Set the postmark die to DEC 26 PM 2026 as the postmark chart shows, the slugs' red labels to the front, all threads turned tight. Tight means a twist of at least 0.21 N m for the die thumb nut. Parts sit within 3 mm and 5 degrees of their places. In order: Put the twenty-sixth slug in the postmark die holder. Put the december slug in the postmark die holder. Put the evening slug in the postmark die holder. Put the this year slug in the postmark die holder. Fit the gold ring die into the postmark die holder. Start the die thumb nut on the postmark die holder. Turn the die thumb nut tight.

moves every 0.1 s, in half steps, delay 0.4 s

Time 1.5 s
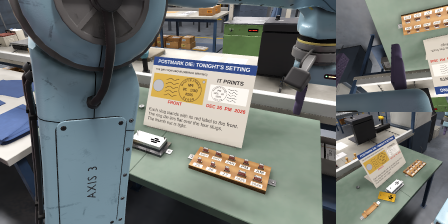C530 R558553336500600500413500549072e487500297

hold
B500503500
B500512500
B500524500
B500536500
B500545500
B500553501
B500558501
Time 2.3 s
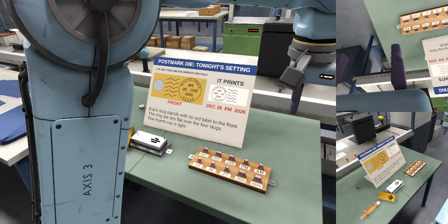C530 R556553338500600500413500549072e485500298

B500562500
B500562500
B500559500
B500556500
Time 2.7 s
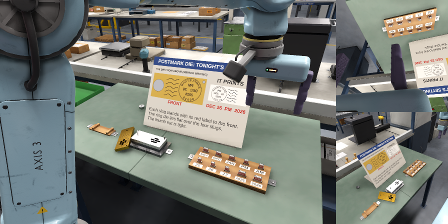C530 R537553348500600500413500549072e469500307

B500548501
B500541501
B500531500
B500520500
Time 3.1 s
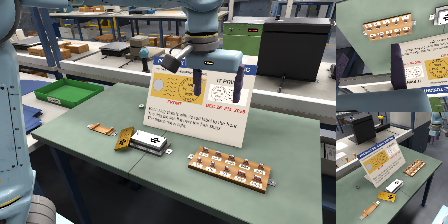C530 R513553362500600500413500549072e445500321

B500508500
hold
hold
hold
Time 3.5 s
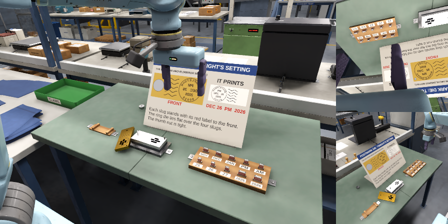C530 R498553370500600500413500549072e428500330

hold
R507514502500502500460
R516530507500510500460
R529552513500528500460
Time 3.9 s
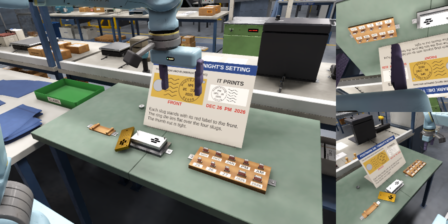C530 R498553370500600500413500549072e427500331

R538570515500546500462
R544582518500558500500
R545584520500564500500
R545586520500566500500
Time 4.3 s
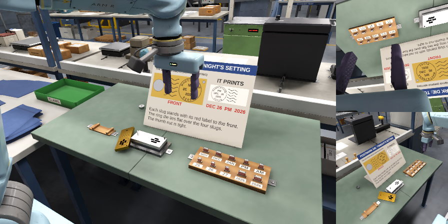C530 R500558371500600500416500554050e428500332

R545584520500566500500
R545584520500566500500
R547584518499566498500
R547584518499566498500
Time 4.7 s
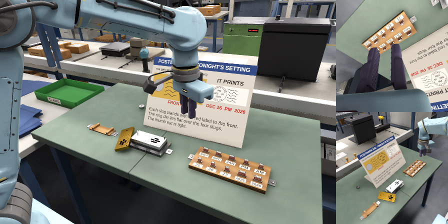C530 R510576375500600500448500585019e439504337

R545584520502566499500
R544584518502566499500
R541580515500560500500
R536570515500544500500
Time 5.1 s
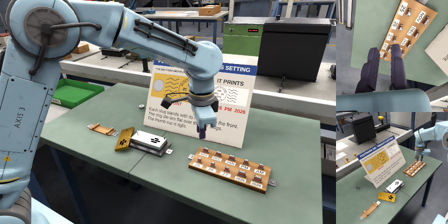C530 R520595380500600499496501600019e452511345

R525554511502526499500
R514540507500512497500
R506528501
R500514500500500500500
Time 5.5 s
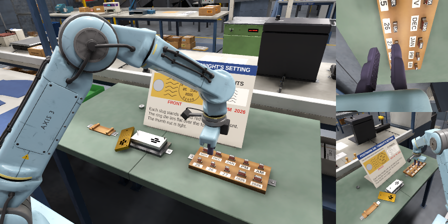C530 R530613384499600500541501591019e463521355

hold
hold
hold
hold
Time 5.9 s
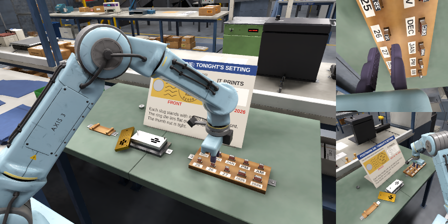C530 R532621385500600500549500587019e468527359

R497510500
R493520501
R493524501
R494524499
R496522498
